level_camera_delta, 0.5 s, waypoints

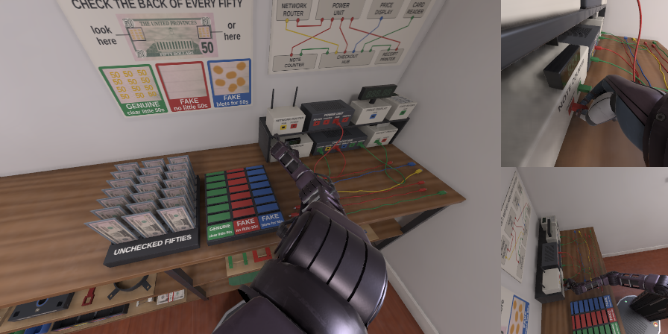R 193 576 654, -12 81 57, 99 6 12, 0, tips 13 32 103, 13 50 105, 6 37 53, -9 36 47, -18 35 43. Base. Head -52 45. Camera 621, 0 71 71, 100 0 0

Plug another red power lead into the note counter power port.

R498501505500500500500t505520490i505477489m500500500r500500500l500500500 B500500500 E501500
